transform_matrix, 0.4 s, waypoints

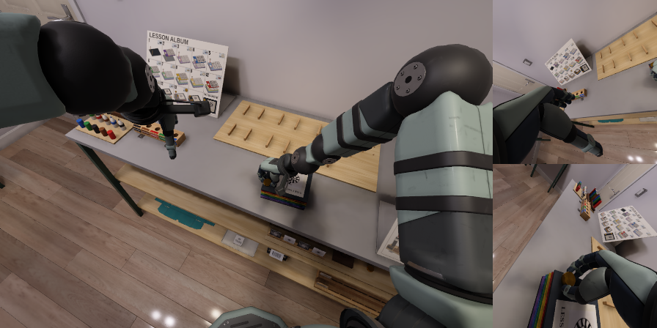R 510 -171 872, -1 0 -100, 86 51 -1, 18, tips 11 24 104, 21 55 105, 4 54 104, -9 34 51. L 475 61 1153, 0 0 -100, -100 0 0, 81, tips 13 10 103, 18 -89 104, 3 -89 105, -11 -90 102. Base. Camera 129 -17 1458, 62 -13 -77, -21 -98 0
right matrix: -0.514 0.858 -0.014 0.510 0.858 0.514 0.001 -0.171 0.008 -0.012 -1.000 0.872; gripper: 0.018; thumb: 0.011 0.024 0.104; index: 0.021 0.055 0.105; middle: 0.004 0.054 0.104; ring: -0.009 0.034 0.051
left matrix: 0.000 -1.000 -0.001 0.475 -1.000 0.000 0.002 0.061 -0.002 0.001 -1.000 1.153; gripper: 0.081; thumb: 0.013 0.010 0.103; index: 0.018 -0.089 0.104; middle: 0.003 -0.089 0.105; ring: -0.011 -0.090 0.102
base: 0.000 0.000 0.000

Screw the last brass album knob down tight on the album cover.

right matrix: 0.219 0.976 -0.020 0.509 0.976 -0.219 -0.001 -0.170 -0.006 -0.020 -1.000 0.872; gripper: 0.003; thumb: 0.015 0.042 0.097; index: 0.019 0.045 0.102; middle: 0.004 0.047 0.101; ring: -0.009 0.035 0.049
left matrix: 0.000 -1.000 -0.001 0.475 -1.000 0.000 0.001 0.060 -0.001 0.001 -1.000 1.152
